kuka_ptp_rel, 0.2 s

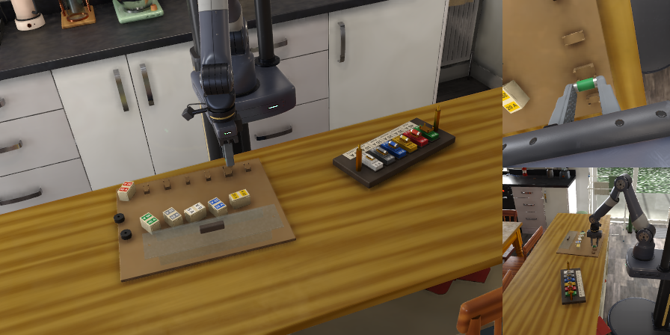R joints 19 35 105 0 40 75, 420 -123 60, 0 0 -100, -100 7 0, 31. Torso joints 548. Base. Camera 1523 -341 823, -79 20 -58, 30 95 -9

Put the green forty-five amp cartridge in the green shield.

PTP_REL {A1 -5.21, A2 -2.36, A3 0.38, A4 -0.07, A5 1.92, A6 4.79}
GRIP(0.1)
